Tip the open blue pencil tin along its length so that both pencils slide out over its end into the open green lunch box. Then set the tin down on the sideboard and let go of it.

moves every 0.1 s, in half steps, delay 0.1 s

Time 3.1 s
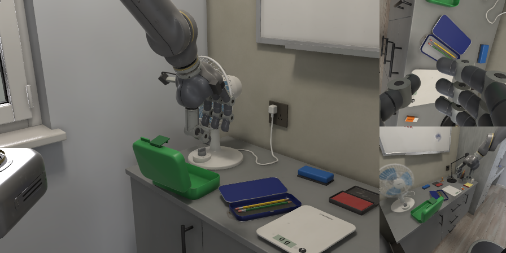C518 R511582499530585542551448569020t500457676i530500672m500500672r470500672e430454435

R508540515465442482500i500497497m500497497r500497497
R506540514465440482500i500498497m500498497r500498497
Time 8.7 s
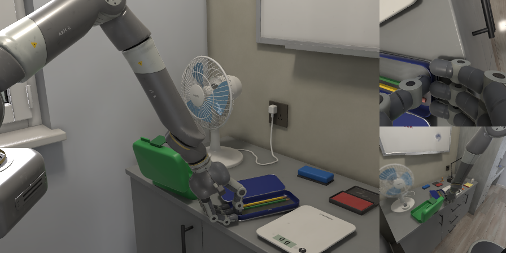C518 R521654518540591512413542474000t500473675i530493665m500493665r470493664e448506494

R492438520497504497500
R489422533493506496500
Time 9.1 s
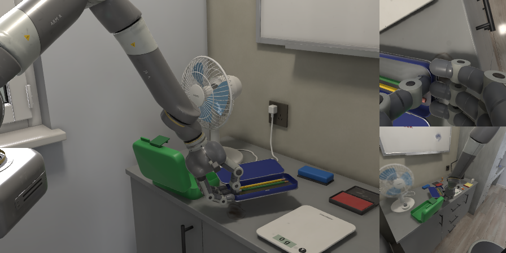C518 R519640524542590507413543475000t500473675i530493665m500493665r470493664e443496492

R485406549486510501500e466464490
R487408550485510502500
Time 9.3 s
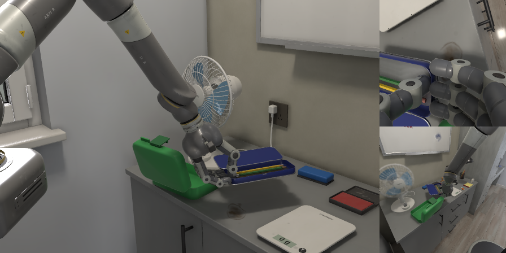C518 R517629529543590501412542476000t500473675i530493665m500493665r470493664e439491490

R488410551485512505500
R487414553483518509500
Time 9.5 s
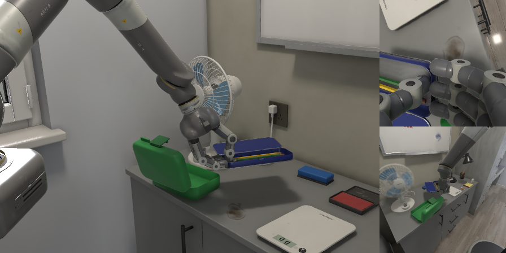C518 R516619534541591494411539477000t500473675i530493665m500493665r470493664e436488489

R485426552484522512500
R481450548487524518500
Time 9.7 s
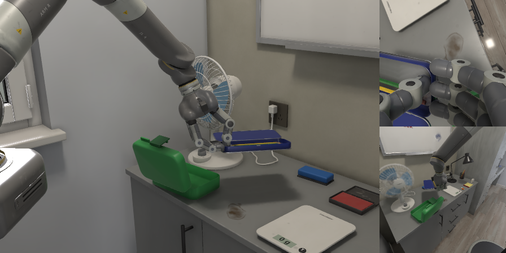C518 R514610539537592486408534482000t500473675i530493665m500493665r470493664e435487489

R476472541491526522500
R470490535495528523500
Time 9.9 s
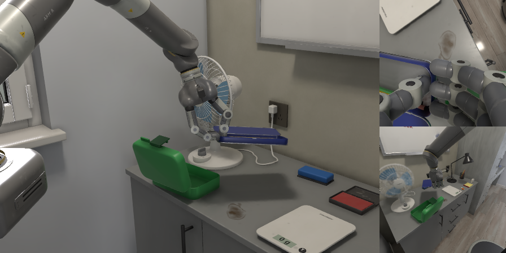C518 R511605544528594479404526489000t500473675i530493665m500493665r470493664e437491491

R465500536498530523500
R459506539501530523500
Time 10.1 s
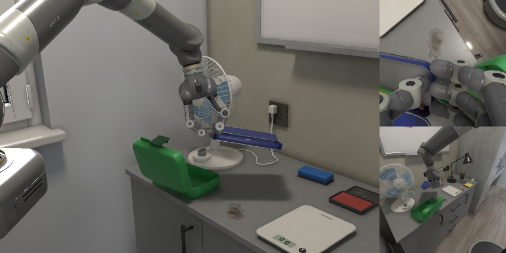C518 R507604548517595475402518500000t500473675i530493665m500493665r470493664e440496494

R454508542504528522500
R451508545505528521500
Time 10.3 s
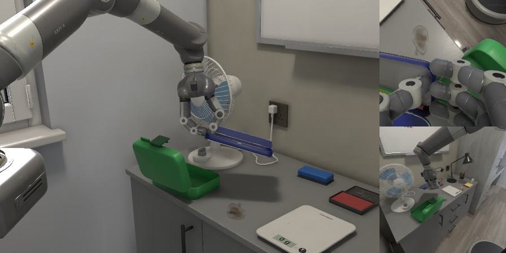C518 R502605552506596474401509511000t500473675i530493665m500493665r470493664e442502496

R448504548508528521500
R446500551509528522500
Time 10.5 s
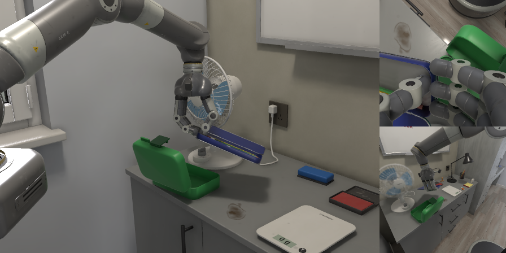C518 R496606557495597476402501522000t500473675i530493665m500493665r470493664e444507497

R446496553509528522500
R444492555512528522500
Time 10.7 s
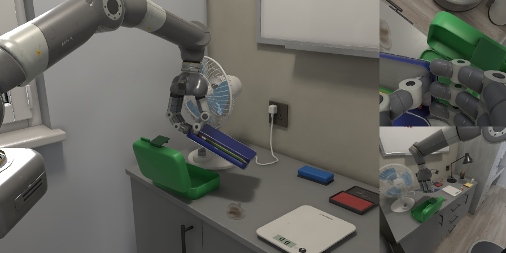C518 R490605563485597480406492532000t500473675i530493665m500493665r470493664e446511498

R444486558512526522500
R444480558512526522500
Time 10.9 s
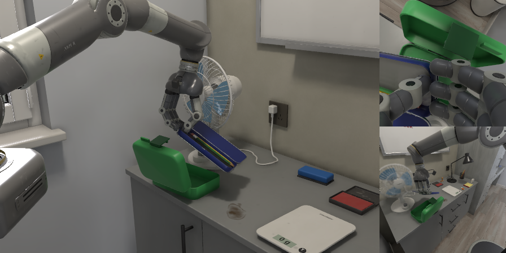C518 R484604570475596486410482541000t500473675i530493665m500493665r470493664e447515499

R447478558515526522500
R449474559517524523500
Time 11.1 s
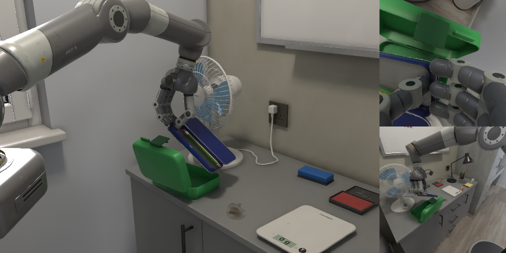C518 R477602576466594494417473548000t500473675i530493665m500493665r470493664e448518499

R453470557518524522500
R459468557518524522500
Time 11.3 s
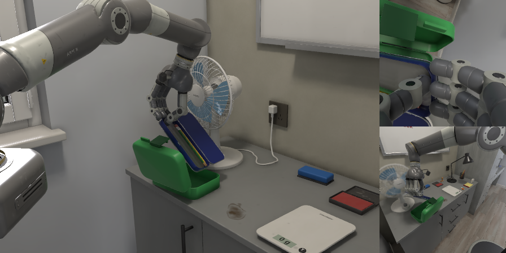C518 R471599583458591503424463554000t500473675i530493665m500493665r470493664e449518499

R461464554519522523500
R467462551522520523500
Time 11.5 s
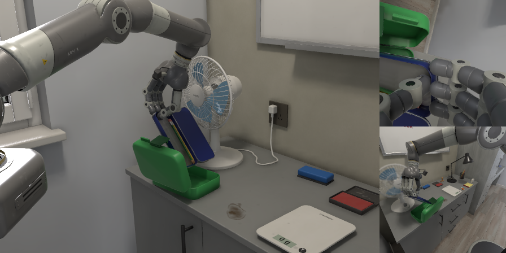C518 R466595590451586512433453557000t500473675i530493665m500493665r470493664e450517498

R472460545524520522500
R482464535521516519500
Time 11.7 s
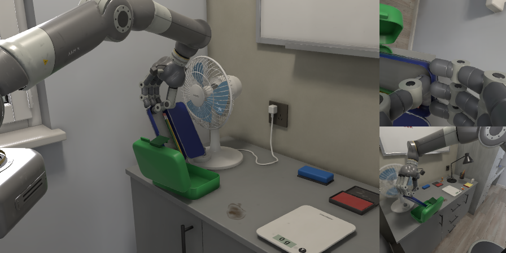C518 R463591595445580523441443558000t500473675i530493665m500493665r470493664e451516497

R488468527518512516500
R497476521515510514500
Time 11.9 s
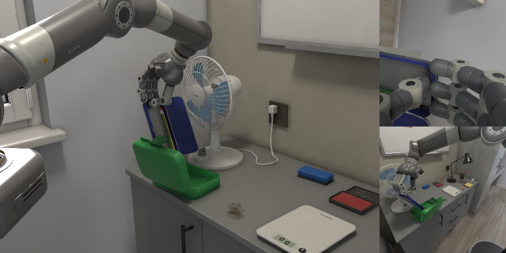C518 R461587599441574531449435556000t500473675i530493665m500493665r470493664e452513495

R498482514510508509500
R500492506507504504500
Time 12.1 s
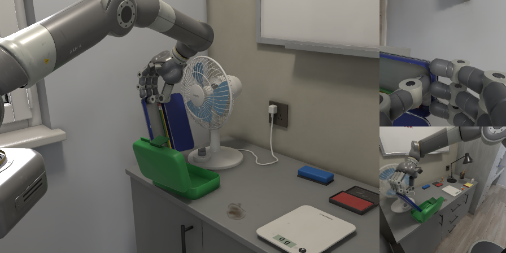C518 R460585601439570537454430555000t500473675i530493665m500493665r470493664e454512493

hold
hold
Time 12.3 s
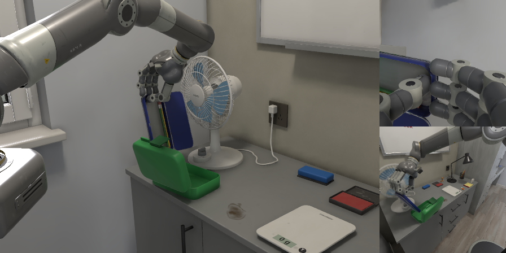C518 R460584602438568539455428554000t500473675i530493665m500493665r470493664e455511493

hold
R502502489504500504500e503490494
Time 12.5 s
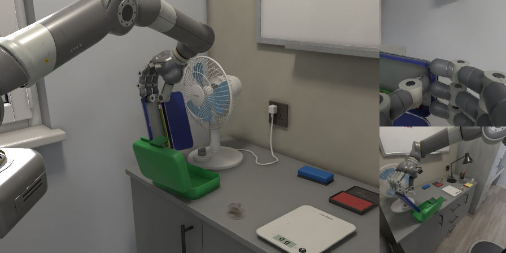C518 R460584602438568539455428553000t500473675i530493665m500493665r470493664e455511492

R505506477512500505500
R501516466519500506500
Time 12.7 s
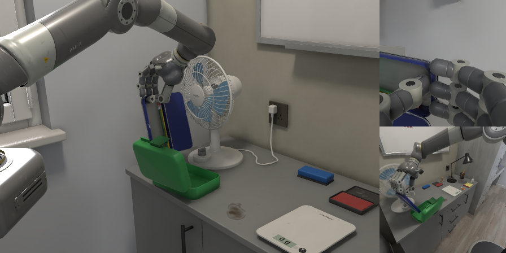C518 R460585600437566541457426552000t500473675i530493665m500493665r470493664e455510492

R497522456523498507500
R501526452524498509500
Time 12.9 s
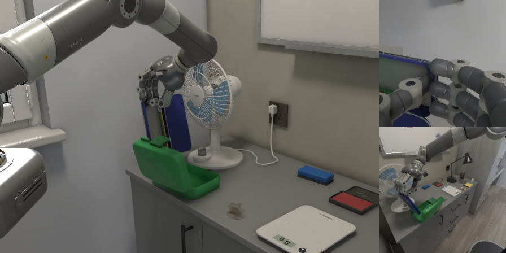C518 R460587596435561546458421545000t500473675i530493665m500493665r470493664e457507488

R508522453525498512500
R521510459521500516500
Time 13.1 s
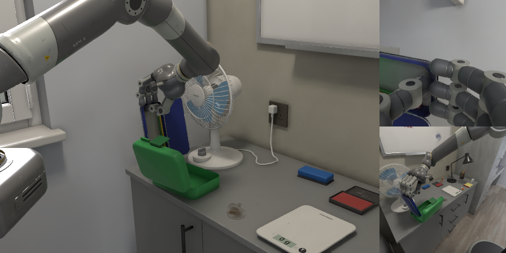C518 R460589591433554551461416537000t500473675i530493665m500493665r470493664e462504483

R533502467518500519500
R534502472516500518500
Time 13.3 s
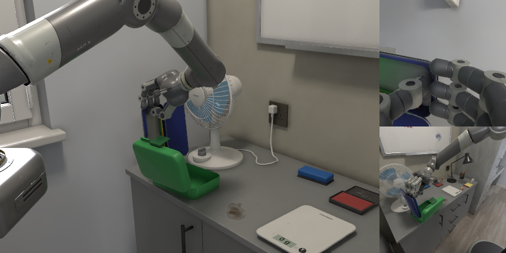C518 R463590587430545555467411530000t500473675i530493665m500493665r470493664e467506478

R531504475515500516500
R527504476512500516500
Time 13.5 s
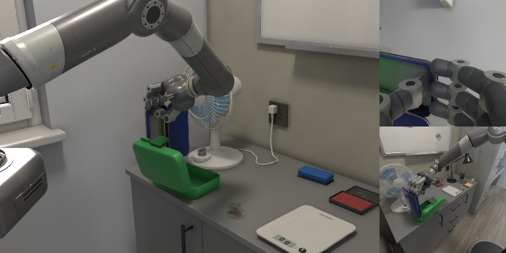C518 R467590584427537558473407525000t500473675i530493665m500493665r470493664e472510475

R524506476511500515500
R522504482510500512500
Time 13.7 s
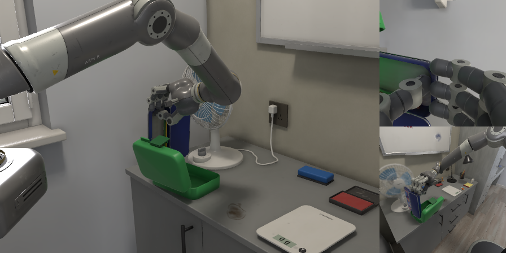C518 R470590582425530559479405521000t500473675i530493665m500493665r470493664e476514472

R518504486509500508500
R508502491506500505500
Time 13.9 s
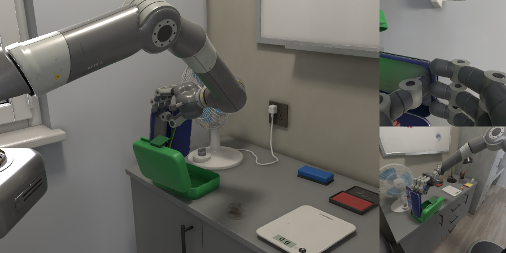C518 R472591580424524560483403517000t500473675i530493665m500493665r470493664e479517470

hold
hold
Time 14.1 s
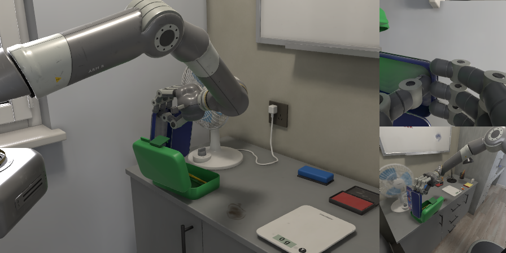C518 R473591579424522561484402515000t500473675i530493665m500493665r470493664e480519469

hold
hold
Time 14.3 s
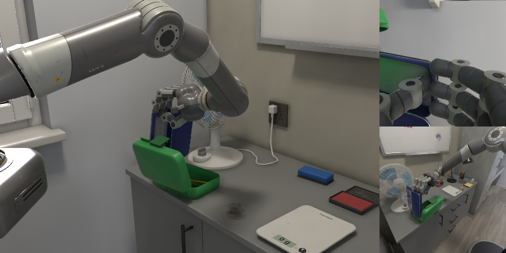C518 R473591579424522561484402515000t500473675i530493665m500493665r470493664e480520469

hold
hold
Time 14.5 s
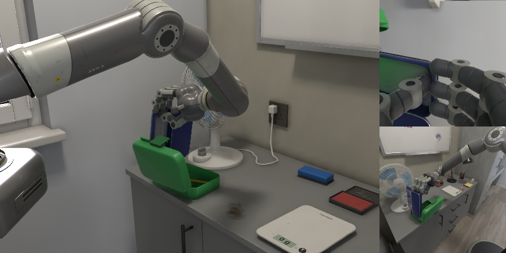C518 R473591579424522561484402516000t500473675i530493665m500493665r470493664e480520469

hold
hold
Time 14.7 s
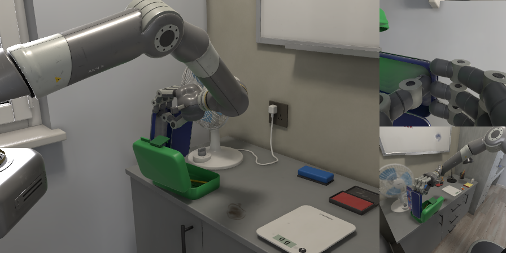C518 R473591579424522561484403516000t500473675i530493665m500493665r470493664e480520469

R491496510494498495500
R481492521491496489500
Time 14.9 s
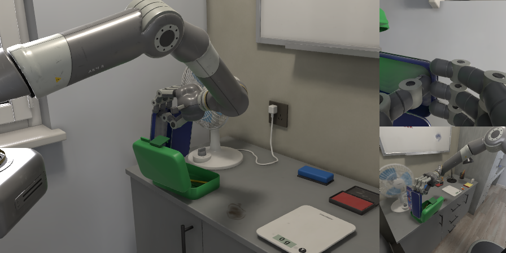C518 R473591579424523561484403516000t500473675i530493665m500493665r470493664e480520469

R470478532489492485500
R471466538488488484500
